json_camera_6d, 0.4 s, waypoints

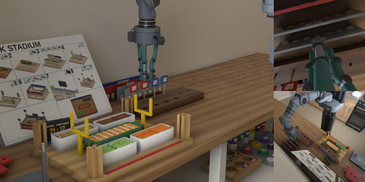R 35 -51 1570, -2 96 29, 24 -27 93, 25. Base. Camera 456, 0 -96 -27
{"arm": {"position": [0.035, -0.051, 1.570], "rotation": [-0.972, -0.082, 0.221, 0.235, -0.274, 0.932], "gripper": 0.025}, "base": [0.000, 0.000, 0.000]}

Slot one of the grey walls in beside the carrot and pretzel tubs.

{"arm": {"position": [0.034, -0.023, 1.578], "rotation": [-0.972, -0.087, 0.220, 0.235, -0.280, 0.931], "gripper": 0.025}, "base": [0.000, 0.000, 0.000]}
